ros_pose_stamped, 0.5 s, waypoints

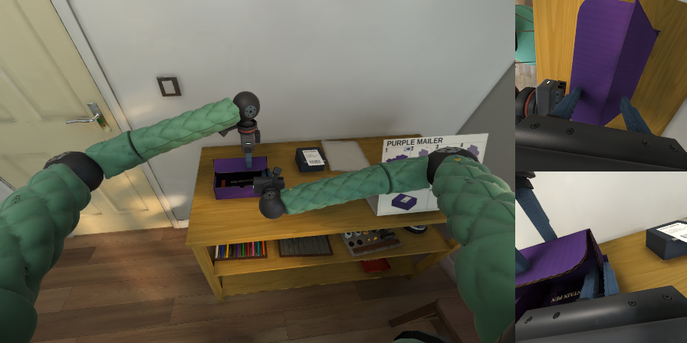R 727 -119 917, 98 -6 -21, -7 -100 -5, 11. L 738 -48 987, 0 0 -100, 100 -3 0, 70. Camera 148 -12 1462, 73 -9 -68, -12 -99 0
right_pose: {position: {x: 0.7267, y: -0.1192, z: 0.9167}, orientation: {x: 0.776, y: -0.043, z: 0.629, w: 0.005}}
right_gripper: {position: 0.0106}
left_pose: {position: {x: 0.7378, y: -0.0482, z: 0.9875}, orientation: {x: -0.718, y: -0.696, z: 0.001, w: 0.002}}
left_gripper: {position: 0.0704}

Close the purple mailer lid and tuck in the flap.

right_pose: {position: {x: 0.6956, y: -0.1644, z: 0.9286}, orientation: {x: 0.842, y: -0.076, z: 0.524, w: -0.099}}
right_gripper: {position: 0.0115}
left_pose: {position: {x: 0.7377, y: -0.0490, z: 0.9874}, orientation: {x: -0.718, y: -0.696, z: 0.002, w: 0.001}}
